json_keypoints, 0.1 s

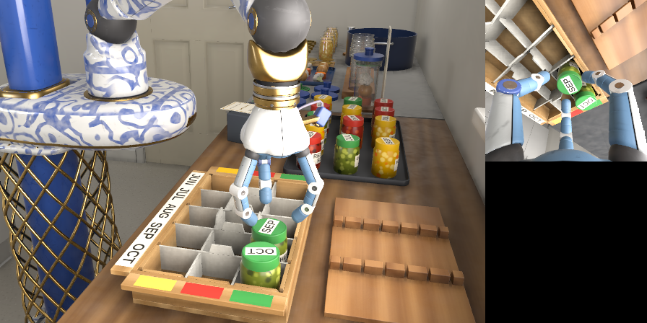R 510 -430 107, -1 -1 -100, 40 -92 0, 57, tips 0 -37 147, 32 18 147, -32 18 146. Base. Camera 612 -1012 427, -22 89 -39, 97 24 0
{"arm": {"points": [511.1, -428.6, 227.5, 494.4, -394.1, 107.3, 525.3, -465.1, 107.6], "thumb": [0.0, -37.2, 146.8], "index": [31.8, 18.1, 146.7], "middle": [-31.6, 18.1, 146.3]}, "base": [0.0, 0.0, 0.000]}

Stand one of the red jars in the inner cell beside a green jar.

{"arm": {"points": [512.5, -387.9, 237.2, 491.3, -354.5, 117.4, 530.8, -421.7, 117.0], "thumb": [0.0, -37.9, 146.8], "index": [32.2, 17.9, 146.6], "middle": [-31.8, 18.1, 146.3]}, "base": [0.0, -0.1, 0.000]}
